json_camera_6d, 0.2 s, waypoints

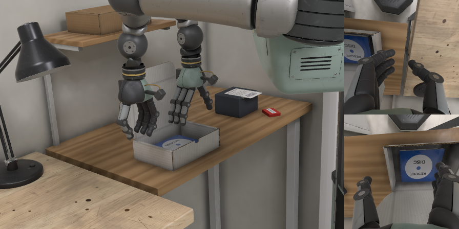R 66 -5 1588, 6 95 32, -65 28 -71, 126, tips 0 -79 143, 23 80 144, 0 81 143, -23 79 144. L -94 44 1385, 2 94 34, -66 27 -70, 30, tips 0 24 145, 23 -23 146, 0 -24 147, -23 -23 147. Base. Camera 616, -6 -95 -32
{"right": {"position": [0.066, -0.005, 1.588], "rotation": [0.759, 0.165, -0.630, -0.648, 0.279, -0.708], "gripper": 0.126, "thumb": [0.000, -0.079, 0.143], "index": [0.023, 0.080, 0.144], "middle": [0.000, 0.081, 0.143], "ring": [-0.023, 0.079, 0.144]}, "left": {"position": [-0.094, 0.044, 1.385], "rotation": [0.752, 0.209, -0.626, -0.659, 0.268, -0.702], "gripper": 0.030, "thumb": [0.000, 0.024, 0.145], "index": [0.023, -0.023, 0.146], "middle": [0.000, -0.024, 0.147], "ring": [-0.023, -0.023, 0.147]}, "base": [0.000, 0.000, 0.000]}

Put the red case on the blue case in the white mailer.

{"right": {"position": [0.114, -0.024, 1.625], "rotation": [0.837, 0.126, -0.532, -0.544, 0.298, -0.785], "gripper": 0.123, "thumb": [0.000, -0.070, 0.145], "index": [0.023, 0.068, 0.147], "middle": [0.000, 0.070, 0.147], "ring": [-0.023, 0.067, 0.147]}, "left": {"position": [-0.093, 0.043, 1.385], "rotation": [0.751, 0.209, -0.626, -0.660, 0.268, -0.702], "gripper": 0.030, "thumb": [0.000, 0.024, 0.145], "index": [0.023, -0.023, 0.146], "middle": [0.000, -0.024, 0.147], "ring": [-0.023, -0.023, 0.147]}, "base": [0.000, 0.000, 0.000]}
